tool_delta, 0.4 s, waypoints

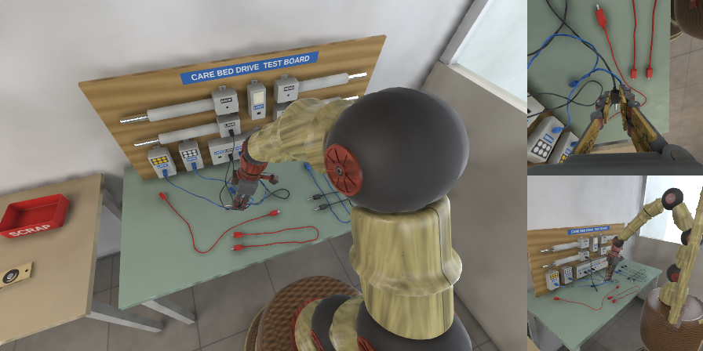R -88 700 425, -27 96 0, 5 1 -100, 17. Base. Head -19 52. Camera 1644, 0 79 62, 100 0 0

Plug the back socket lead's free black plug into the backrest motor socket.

R497460408512501551483 B500500500 E500500
